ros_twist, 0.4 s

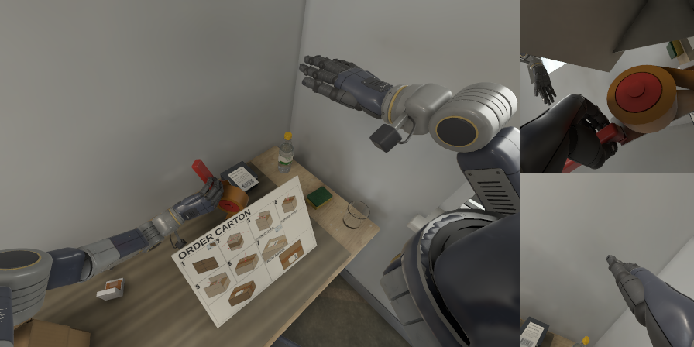R 442 -290 553, 55 15 -82, 80 21 57, 28, tips 56 104 74, 26 140 101, 4 153 102, -18 145 98, -40 123 85. L 579 -41 239, 81 -59 -5, 54 78 -32, 15, tips 13 -31 124, 17 -62 124, 3 -62 124, -13 -62 121, -28 -60 109. Base. Head -20 50. Camera 107 -28 838, 60 -22 -77, -34 -94 0

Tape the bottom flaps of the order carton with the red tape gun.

right_twist: {linear: {x: 0.000, y: 0.001, z: 0.000}, angular: {x: 0.00, y: 0.00, z: 0.00}}
right_gripper: {position: 0.027}
right_thumb: {thumb_x: 0.000, thumb_y: 0.000, thumb_z: 0.000}
right_index: {index_x: 0.000, index_y: 0.000, index_z: 0.000}
right_middle: {middle_x: 0.000, middle_y: 0.000, middle_z: 0.000}
right_ring: {ring_x: 0.000, ring_y: 0.000, ring_z: 0.000}
right_little: {little_x: 0.000, little_y: 0.000, little_z: 0.000}
left_twist: {linear: {x: -0.008, y: -0.002, z: 0.214}, angular: {x: -0.06, y: 0.03, z: -0.02}}
left_gripper: {position: 0.000}
left_thumb: {thumb_x: 0.000, thumb_y: 0.000, thumb_z: 0.000}
left_index: {index_x: 0.000, index_y: 0.000, index_z: 0.000}
left_middle: {middle_x: 0.000, middle_y: 0.000, middle_z: 0.000}
left_ring: {ring_x: 0.000, ring_y: 0.000, ring_z: 0.000}
left_little: {little_x: 0.000, little_y: 0.000, little_z: 0.000}
cmd_vel: {linear: {x: 0.000, y: 0.000}, angular: {z: 0.000}}
head: {pan: 0.00, tilt: 0.00}
